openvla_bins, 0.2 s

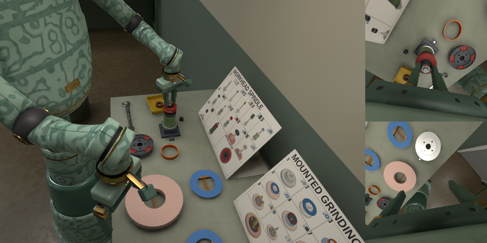R -139 194 571, -6 74 67, -39 60 -70, 110. L -54 -86 1047, -6 74 67, -76 40 -51, 28. Base. Camera 811, 6 -74 -67

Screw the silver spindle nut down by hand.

128 128 128 128 128 128 255 128 128 128 129 108 111 77 128 128 128
